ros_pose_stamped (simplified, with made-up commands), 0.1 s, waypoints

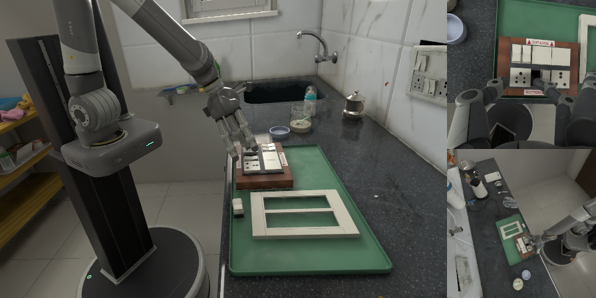R 470 231 85, 41 19 -89, 54 -84 7, 49, tips 0 -37 176, 30 122 159, 0 35 178, -30 123 159. Base. Camera 864 -397 444, -54 70 -46, 82 57 -9
pose: {position: {x: 0.4699, y: 0.2312, z: 0.0854}, orientation: {x: -0.932, y: -0.280, z: -0.227, w: 0.032}}
gripper: {position: 0.0488}
thumb: {thumb_x: 0.0000, thumb_y: -0.0375, thumb_z: 0.1758}
index: {index_x: 0.0303, index_y: 0.1224, index_z: 0.1592}
middle: {middle_x: 0.0000, middle_y: 0.0346, middle_z: 0.1780}
ring: {ring_x: -0.0303, ring_y: 0.1227, ring_z: 0.1588}
base: {forward: 0.0000, left: 0.0000, turn_left: 0.000}

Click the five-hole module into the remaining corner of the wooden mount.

pose: {position: {x: 0.4717, y: 0.2309, z: 0.0870}, orientation: {x: -0.933, y: -0.279, z: -0.225, w: 0.035}}
gripper: {position: 0.0401}
thumb: {thumb_x: 0.0000, thumb_y: -0.0327, thumb_z: 0.1758}
index: {index_x: 0.0303, index_y: 0.1245, index_z: 0.1573}
middle: {middle_x: 0.0000, middle_y: 0.0297, middle_z: 0.1780}
ring: {ring_x: -0.0303, ring_y: 0.1251, ring_z: 0.1572}
base: {forward: 0.0004, left: 0.0000, turn_left: 0.000}
